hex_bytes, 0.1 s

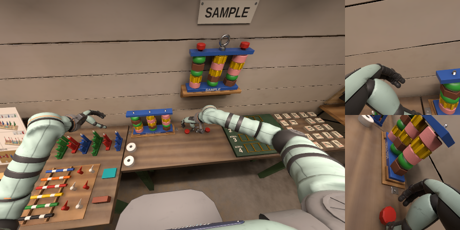R 96 583 420, 0 100 0, -82 0 57, 43, tips 13 11 104, 18 66 106, 3 67 106. L -326 423 346, 51 82 26, 45 0 -89, 60, tips 13 -3 105, 18 -76 106, 4 -76 105. Base. Head -6 46. Camera 634, 0 74 67, 100 0 0

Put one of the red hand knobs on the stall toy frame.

8047FF83C8008008007928008008008008008008008008008008008008008008003DC800800800800800800800800800800800800800800
